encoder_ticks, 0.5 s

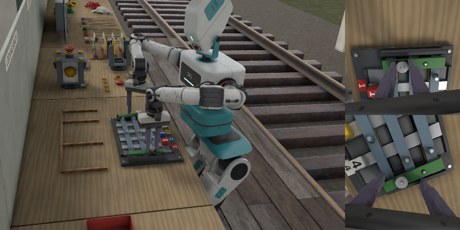R joints 101 56 -100 134 -86 85 -153, 321 -198 59, 0 1 -100, 77 -64 0, 83. L joints 117 40 -118 120 103 -71 160, 378 157 61, 1 0 -100, 100 -6 1, 28. Torso joints 281. Base. Camera 934 1511 953, -38 -81 -44, -92 40 7
3202,2686,913,3577,1072,3014,309,83,3380,2501,704,3419,3220,1238,3869,28,281,0,0,2048

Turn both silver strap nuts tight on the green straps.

3200,2685,917,3581,1073,3017,182,46,3380,2501,704,3419,3220,1238,3887,0,281,0,0,2048
